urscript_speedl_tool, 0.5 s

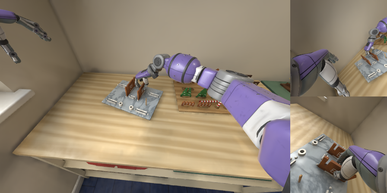R -21 440 514, -1 100 0, -91 -1 41, 16, tips 14 31 124, 24 62 125, 6 62 125, -10 42 57. L -376 137 364, 11 97 24, -40 26 -88, 96, tips 15 12 123, 21 -106 124, 4 -106 125, -13 -107 122. Base. Camera 511, 0 71 70, 100 0 0

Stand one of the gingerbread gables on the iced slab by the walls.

speedl(in_tool([-0.003, -0.003, -0.043, 0.00, 0.00, 0.00]), a=5) # right
rq_move(196) # right
set_thumb([0.002, -0.003, 0.000]) # right
set_index([0.000, 0.007, 0.000]) # right
set_middle([0.000, 0.006, 0.000]) # right
set_ring([0.000, -0.002, 0.011]) # right
speedl(in_tool([0.000, 0.000, 0.000, 0.00, 0.00, 0.00]), a=5) # left
rq_move(0) # left
set_thumb([0.000, 0.000, 0.000]) # left
set_index([0.000, 0.000, 0.000]) # left
set_middle([0.000, 0.000, 0.000]) # left
set_ring([0.000, 0.000, 0.000]) # left
set_base([0.000, 0.000, 0.000])
